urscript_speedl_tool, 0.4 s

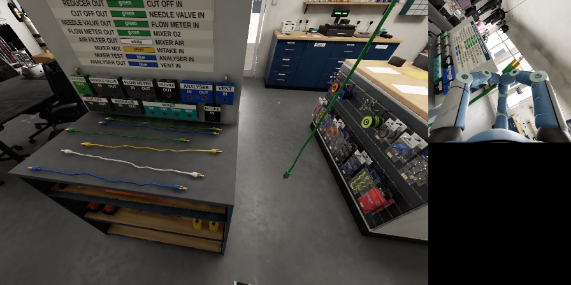R 271 -119 338, -71 -16 68, 65 -51 56, 0, tips 0 -6 134, 7 4 128, -4 10 135. Base. Head 12 44. Camera 543, 0 69 72, 100 0 0

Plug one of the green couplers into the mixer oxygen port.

speedl(in_tool([0.000, 0.000, 0.000, 0.00, 0.00, 0.00]), a=5)
rq_move(228)
set_thumb([0.000, 0.000, 0.000])
set_index([0.000, 0.000, 0.000])
set_middle([0.000, 0.000, 0.000])
set_base([0.000, 0.000, 0.000])
set_head([0.00, 0.00])
